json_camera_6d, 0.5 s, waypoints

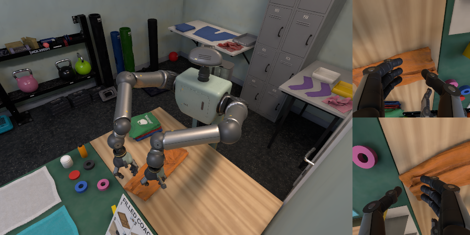R -258 295 1048, 8 81 59, 84 -37 40, 40, tips 0 -30 145, 23 28 147, 0 28 147, -23 28 147. L -117 319 1003, -14 64 75, -86 29 -41, 40, tips 0 31 145, 23 -27 146, 0 -27 146, -23 -27 146. Base. Camera 1824, 3 -75 -66
{"right": {"position": [-0.258, 0.295, 1.048], "rotation": [-0.537, -0.462, 0.706, 0.840, -0.369, 0.397], "gripper": 0.040, "thumb": [0.000, -0.030, 0.145], "index": [0.023, 0.028, 0.147], "middle": [0.000, 0.028, 0.147], "ring": [-0.023, 0.028, 0.147]}, "left": {"position": [-0.117, 0.319, 1.003], "rotation": [0.485, 0.707, -0.515, -0.864, 0.294, -0.410], "gripper": 0.040, "thumb": [0.000, 0.031, 0.145], "index": [0.023, -0.027, 0.146], "middle": [0.000, -0.027, 0.146], "ring": [-0.023, -0.027, 0.146]}, "base": [0.000, 0.000, 0.000]}

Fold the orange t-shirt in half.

{"right": {"position": [-0.251, 0.329, 1.059], "rotation": [-0.822, -0.287, 0.492, 0.556, -0.592, 0.583], "gripper": 0.040, "thumb": [0.000, -0.030, 0.145], "index": [0.023, 0.028, 0.147], "middle": [0.000, 0.028, 0.147], "ring": [-0.023, 0.028, 0.147]}, "left": {"position": [-0.167, 0.366, 1.016], "rotation": [0.808, 0.502, -0.308, -0.579, 0.583, -0.570], "gripper": 0.040, "thumb": [0.000, 0.030, 0.145], "index": [0.023, -0.028, 0.146], "middle": [0.000, -0.028, 0.146], "ring": [-0.023, -0.028, 0.146]}, "base": [0.000, 0.000, 0.000]}
